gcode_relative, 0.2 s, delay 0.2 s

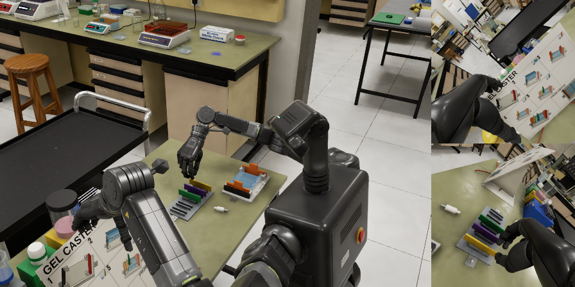R 572 -120 69, -2 8 -100, -11 99 8, 13, tips 15 33 124, 23 61 125, 6 61 125, -9 40 66, -22 39 59. L 340 437 334, 0 0 -100, -100 0 0, 96, tips 15 12 123, 21 -106 124, 4 -106 125, -13 -107 122, -28 -104 102. Base. Camera -233 829 975, 50 -68 -53, -80 -60 1

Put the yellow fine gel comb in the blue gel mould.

T1 G91 G1 X-1.1 Y0.3 Z-12.1 A-0.2 B-0.4 C0.0 S13.2
